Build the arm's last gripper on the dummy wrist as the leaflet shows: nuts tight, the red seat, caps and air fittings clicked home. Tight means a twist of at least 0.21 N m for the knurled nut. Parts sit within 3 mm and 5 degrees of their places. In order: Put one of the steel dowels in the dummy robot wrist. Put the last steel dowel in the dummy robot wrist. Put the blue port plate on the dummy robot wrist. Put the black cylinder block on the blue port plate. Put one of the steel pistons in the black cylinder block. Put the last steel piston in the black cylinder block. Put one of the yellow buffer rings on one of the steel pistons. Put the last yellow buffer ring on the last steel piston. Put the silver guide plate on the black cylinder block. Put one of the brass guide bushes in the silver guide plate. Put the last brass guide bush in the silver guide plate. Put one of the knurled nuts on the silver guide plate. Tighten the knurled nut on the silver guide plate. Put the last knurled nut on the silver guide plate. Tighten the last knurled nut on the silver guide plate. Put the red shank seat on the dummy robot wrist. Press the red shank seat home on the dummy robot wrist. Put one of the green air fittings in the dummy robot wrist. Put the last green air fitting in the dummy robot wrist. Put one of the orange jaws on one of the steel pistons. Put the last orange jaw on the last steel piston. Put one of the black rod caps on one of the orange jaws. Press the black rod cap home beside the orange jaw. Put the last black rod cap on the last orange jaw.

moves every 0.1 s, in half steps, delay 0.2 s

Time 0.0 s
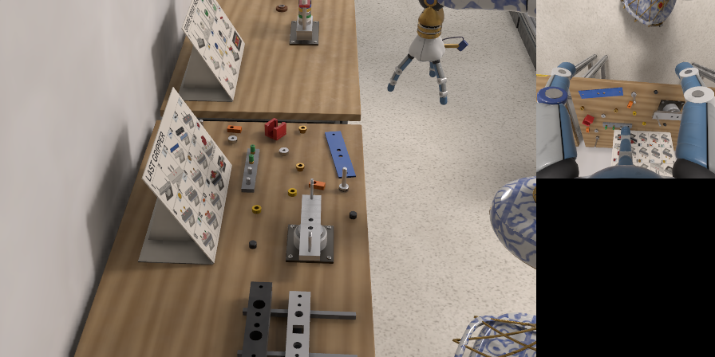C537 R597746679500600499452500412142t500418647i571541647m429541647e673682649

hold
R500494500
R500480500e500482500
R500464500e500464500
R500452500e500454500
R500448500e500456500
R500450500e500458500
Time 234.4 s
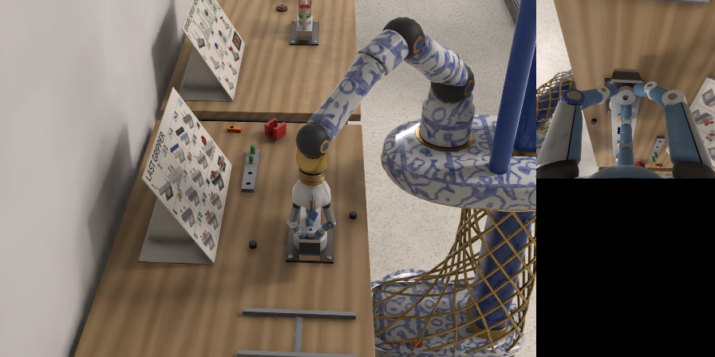C537 R522788586500600500409500542028t500478645i519510646m482512646e573691640

R500498500500438500500t500499501i501501500m498500501
Rm499500500
hold
Rt500499500m499500500
Rt500502500i498499500m502498500
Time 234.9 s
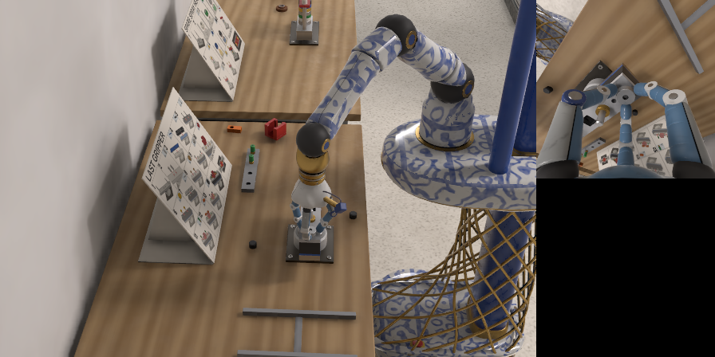C537 R522788586500600500403500477030t500477646i520511646m480512647e570691643

Rt500504500i496498500m504497500
hold
Rt500499500i496498500m504497500
Rt500504498i494497497m507496497
Rt500514493i483490490m518490489
Rt500523489i473485482m527485481
Rt500523487i472484480m528484479
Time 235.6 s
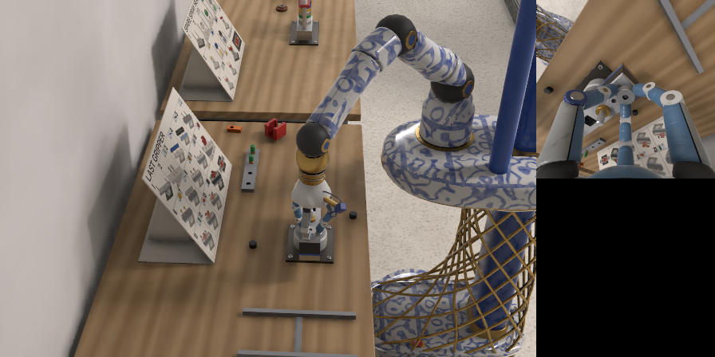C537 R522788586500600500403500477025t500479646i518510647m483510647e570691643

R500498500500502500500t500522488
R500498500500520500500
R500498500500540500500i474483481m528485480
R500498500500550500500i473484481
R500498500500552500500i472486481m526483481
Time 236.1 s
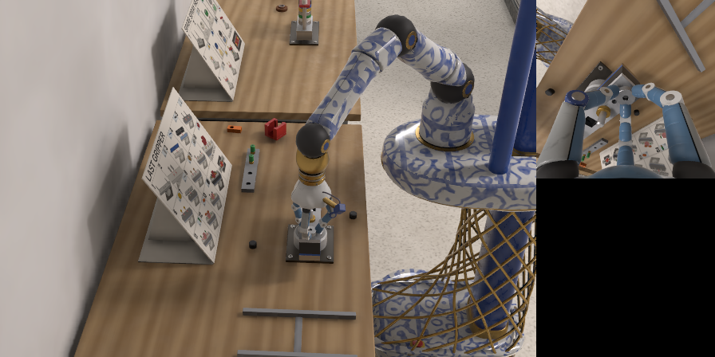C537 R522788586500600500401500483021t500481645i516509646m485509646e571691643

R500498500500550500500i470488481m524481482
R500498498500550500500i469490481m522479482
R500498498500552502500
R500498498500550502500i468492481m520477482
R498498500500538500500
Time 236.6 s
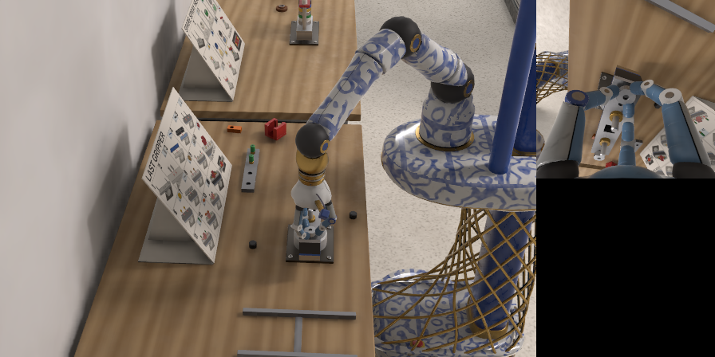C537 R522788586500600500403500524021t500481645i519505645m488513645e573691640

R498498500500526500500i467493480m520476482
R498498500500520500500
R498498500500518500500i467494480m519475482
R500500500500494500500
Rt501522488i466495480m518473481
